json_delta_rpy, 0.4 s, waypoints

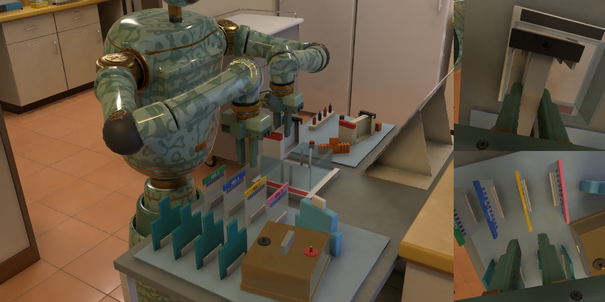R 464 -207 190, 0 1 -100, 100 0 0, 22. L 414 61 154, 0 4 -100, 100 -2 0, 20. Base. Camera 1043 -1094 725, -53 73 -43, 82 57 -5

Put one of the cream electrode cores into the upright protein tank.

{"right": {"position": {"x": -0.2, "y": 0.1, "z": 0.1}}, "left": {"position": {"x": -2.0, "y": 1.4, "z": -9.8}, "rotation": {"roll": -2.0, "pitch": 0.2, "yaw": 0.0}, "grip": 0.00}, "base": {"forward": 0.2, "left": 0.2, "turn_left": 0.0}}
